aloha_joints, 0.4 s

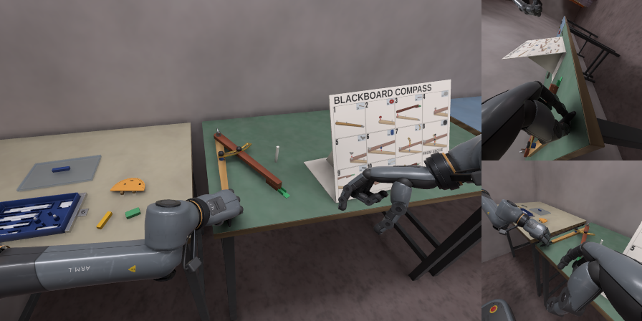R joints -18 53 40 136 106 -90 9, 362 -303 141, -24 44 -87, 87 49 0, 36, tips 17 10 124, 27 82 125, 6 44 75, -13 40 67. L joints 61 55 -87 124 7 -37 38, 505 -48 18, 52 -8 -85, -23 95 -23, 0, tips 15 -36 123, 25 -61 126, 6 -45 65, -13 -42 58. Torso joints 542. Base. Head -10 39. Camera 133 -16 508, 76 -14 -64, -18 -98 0
[1.066, 0.959, -1.515, 2.160, 0.130, -0.640, 0.670, 0.00, 0.015, -0.036, 0.123, 0.025, -0.061, 0.126, 0.006, -0.045, 0.065, -0.013, -0.042, 0.058, -0.310, 0.924, 0.692, 2.370, 1.857, -1.569, 0.150, 0.38, 0.017, 0.010, 0.124, 0.027, 0.082, 0.125, 0.006, 0.044, 0.075, -0.013, 0.040, 0.067, 0.542, 0.000, 0.000, 0.000, -0.183, 0.689]

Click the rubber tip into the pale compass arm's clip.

[1.063, 0.958, -1.515, 2.154, 0.129, -0.636, 0.670, 0.17, 0.017, -0.022, 0.123, 0.025, -0.066, 0.124, 0.006, -0.045, 0.071, -0.013, -0.040, 0.064, -0.309, 0.925, 0.690, 2.370, 1.856, -1.568, 0.151, 0.38, 0.017, 0.010, 0.124, 0.027, 0.082, 0.125, 0.006, 0.044, 0.075, -0.013, 0.041, 0.067, 0.542, 0.000, 0.000, 0.000, -0.182, 0.690]
